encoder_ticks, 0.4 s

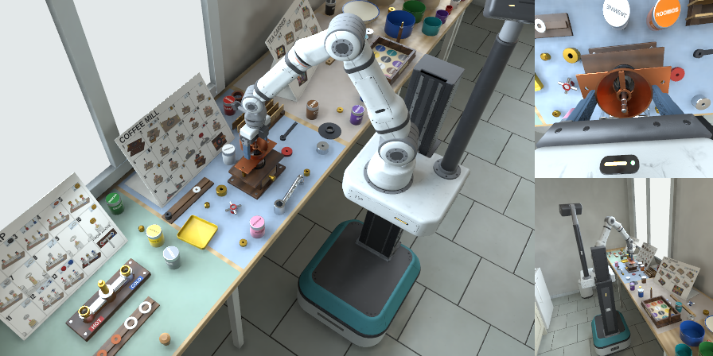R joints 69 26 117 0 37 21, 226 -430 160, 0 0 -100, -100 0 0, 89. Torso joints 595. Base. Camera 1116 265 1410, -50 -36 -78, -59 81 0
2834,2346,3381,2052,2467,2283,89,595,0,0,2048

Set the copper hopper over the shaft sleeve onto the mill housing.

2833,2355,3380,2050,2464,2286,83,595,0,0,2048
